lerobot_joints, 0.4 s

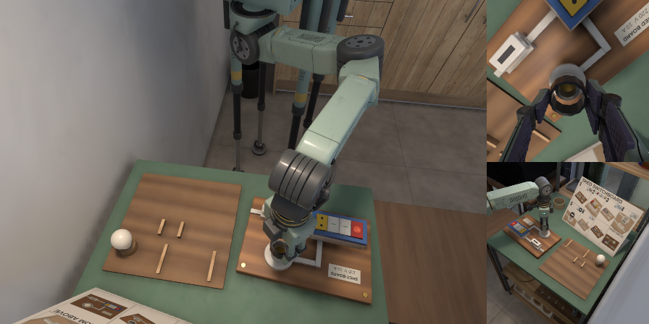R joints -75 107 91 79 73 93 -157, 712 331 885, 0 0 -100, 45 89 0, 48. Torso joints 581. Base. Camera 947 376 1476, -52 -30 -80, -49 87 -1
{"j1.pos": -74.7, "j2.pos": 106.8, "j3.pos": 90.5, "j4.pos": 78.6, "j5.pos": 73.5, "j6.pos": 92.7, "j7.pos": -157.4, "grip.pos": 40, "t1.pos": 581.1, "forward.pos": 0.0, "left.pos": 0.0, "turn_left.pos": 0.0}

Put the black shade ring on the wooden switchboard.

{"j1.pos": -74.8, "j2.pos": 105.6, "j3.pos": 91.6, "j4.pos": 79.6, "j5.pos": 74.4, "j6.pos": 91.2, "j7.pos": -157.9, "grip.pos": 33, "t1.pos": 581.1, "forward.pos": -0.2, "left.pos": 0.1, "turn_left.pos": 0.0}
